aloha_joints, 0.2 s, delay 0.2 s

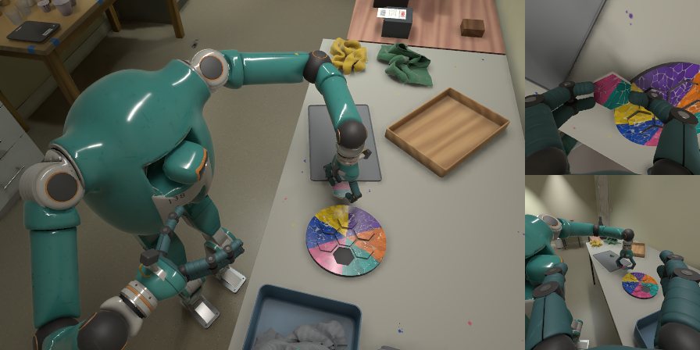R joints 39 43 8 115 124 -75 51, 377 -124 343, -5 100 -7, 100 5 4, 126, tips 0 -75 146, 12 74 147, -12 74 147. L joints 58 68 -45 105 -101 93 24, 449 304 50, 0 1 -100, 93 -38 0, 42, tips 0 29 130, 12 -30 131, -12 -30 131. Torso joints 476. Base. Camera 705 -303 937, -43 45 -78, 78 62 -6
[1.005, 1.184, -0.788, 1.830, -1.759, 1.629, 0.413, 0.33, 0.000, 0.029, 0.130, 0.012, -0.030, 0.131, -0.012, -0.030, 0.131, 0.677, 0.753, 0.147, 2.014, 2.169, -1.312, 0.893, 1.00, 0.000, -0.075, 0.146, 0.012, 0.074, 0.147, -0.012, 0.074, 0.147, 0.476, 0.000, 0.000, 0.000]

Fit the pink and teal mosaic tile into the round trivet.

[1.146, 0.914, -0.828, 1.628, -1.857, 1.711, 1.101, 0.22, 0.000, 0.019, 0.126, 0.012, -0.021, 0.128, -0.012, -0.022, 0.129, 0.677, 0.752, 0.147, 2.014, 2.170, -1.312, 0.893, 1.00, 0.000, -0.075, 0.146, 0.012, 0.074, 0.147, -0.012, 0.074, 0.147, 0.476, 0.000, 0.000, 0.000]
